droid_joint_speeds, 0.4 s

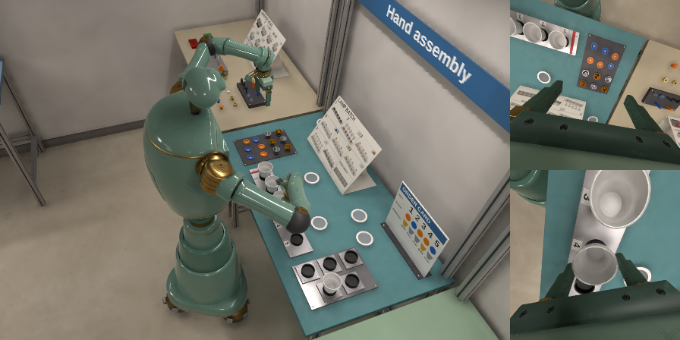R joints 73 46 -104 113 -138 83 -71, 358 -195 89, -1 1 -100, 87 50 0, 72. L joints 112 60 -97 114 141 -116 96, 402 281 373, 1 0 -100, -6 100 0, 110. Torso joints 462. Base. Camera -169 -1174 1547, 24 64 -73, 94 -33 2

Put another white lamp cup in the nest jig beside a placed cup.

[-0.02, -0.01, 0.00, -0.03, -0.01, -0.02, 0.00, 0.22, 0.00, 0.00, 0.00, 0.00, 0.00, 0.00, 0.00, 0.00, 0.000, 0.000, 0.000, 0.000]
